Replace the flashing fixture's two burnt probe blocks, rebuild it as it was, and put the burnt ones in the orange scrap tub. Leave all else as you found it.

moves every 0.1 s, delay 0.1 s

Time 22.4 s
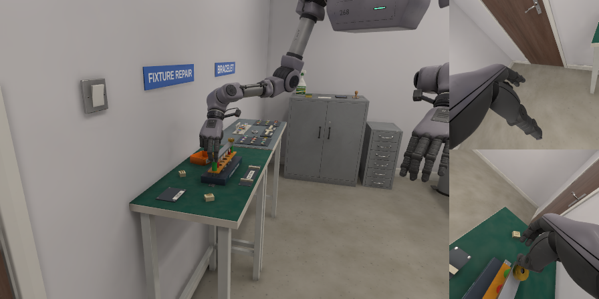C518 R492588511500600500480500402026t513531622i523572625m505572625r489540566l473538560e565523572 L610559409500600500579500562096t515512623i526395624m505394625r484394622l460398603e693517474

R493502515t500487503
R493502512t496485503
Rt493484503
Rt492488501
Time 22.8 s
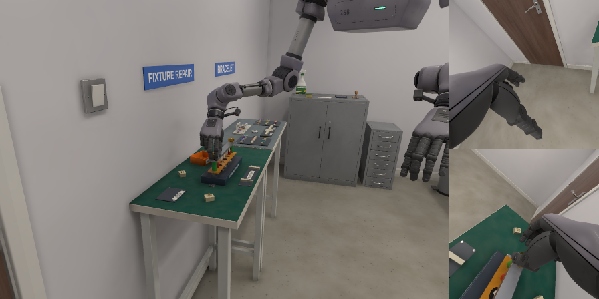C518 R492588516501600500479500402032t524525624i523572625m505572625r489540566l473538560e564522576 L611559409500600500579500562096t515512623i526395624m505394625r484394622l460398603e693517474

R497500501t491494500
R498500500t493500500
R493500500t495502500
R487500499t499505500
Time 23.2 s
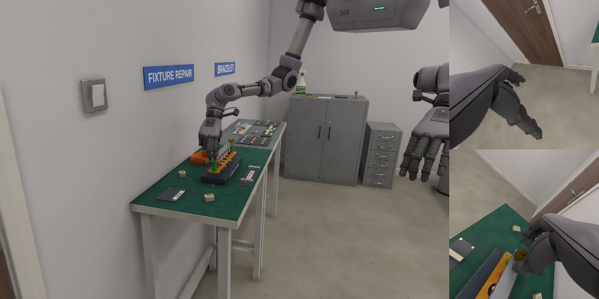C518 R491589517500600500479500402044t515513625i523572625m505572625r489540566l473538560e563522576 L610559409500600500579500562096t515512623i526395624m505394625r484394622l460398603e693517474

R485499495t501507499
R490500490t502508499
R498500487t502507499
R504500485t503507500
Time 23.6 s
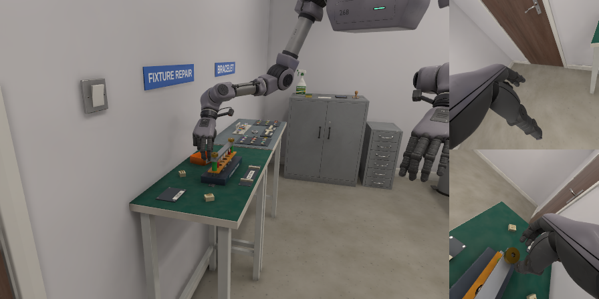C518 R486588516500600500479500402041t512516625i523572625m505572625r489540566l473538560e558520573 L610559410500600500579500562096t515512623i526395624m505394625r484394622l460398603e693517474

R511501488t504506500
R517501491t506506500
R521502499t507503500
R519503506t507498500
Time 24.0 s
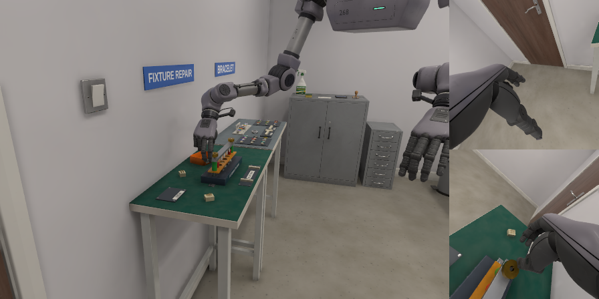C518 R488588510500600500480500402031t511526624i523572625m505572625r489540566l473538560e561521569 L610559409500600500579500562096t515512623i526395624m505394625r484394622l460398603e693517474

R513503512t505495501
R506502515t502492501
R498502516t500491502
R491502515t497489502
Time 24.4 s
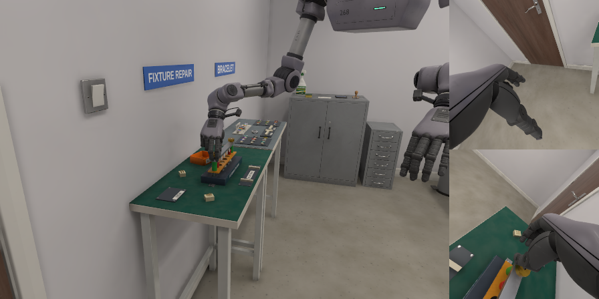C518 R493588513500600500479500402028t520529623i523572625m505572625r489540566l473538560e565523574 L610559409500600500579500562096t515512623i526395624m505394625r484394622l460398603e693517474

R485501510t495490501
R482500504t493492501
R482498495t492498500
R488498489t492504499
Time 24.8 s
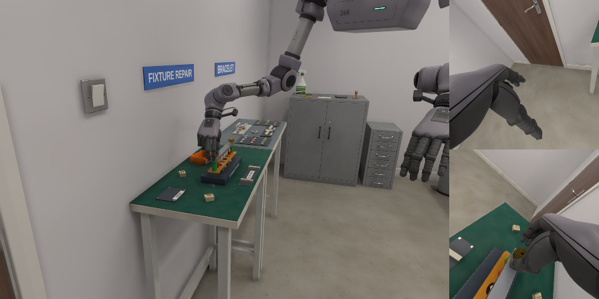C518 R489589518501600500479501402044t520514625i523572625m505572625r489540566l473538560e561521575 L610559410500600500579500562096t515512623i526395624m505394625r484394622l460398603e693517474

R496499485t494507499
R503500485t497509499
R511500487t501510499
R517500491t504511499
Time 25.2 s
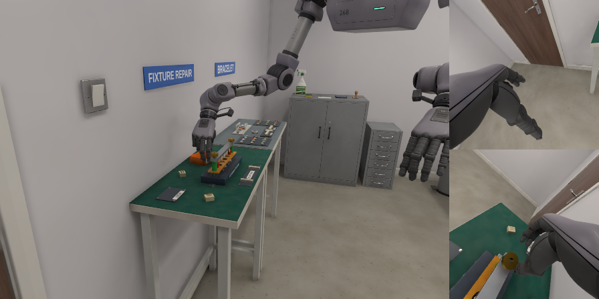C518 R485588513500600500479500402045t510513624i523572625m505572625r489540566l473538560e558520570 L610559410500600500579500562096t515512623i526395624m505394625r484394622l460398603e693517474

R520501498t508510500
R520503506t509503501
R513503513t506497501
R505502516t503493502
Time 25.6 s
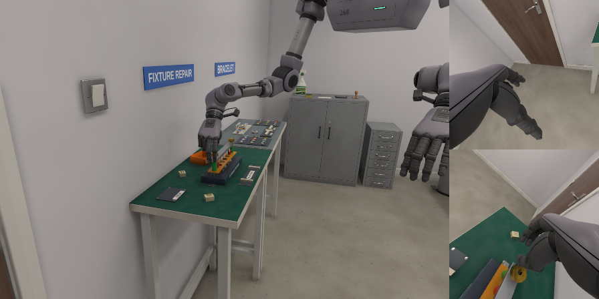C518 R492588511500600500480500402027t514530623i523572625m505572625r489540566l473538560e564522571 L610559409500600500579500562096t515512623i526395624m505394625r484394622l460398603e693517474

R496501515t500491502
R490500513t498491501
R484500508t495492501
R482500501t494497500
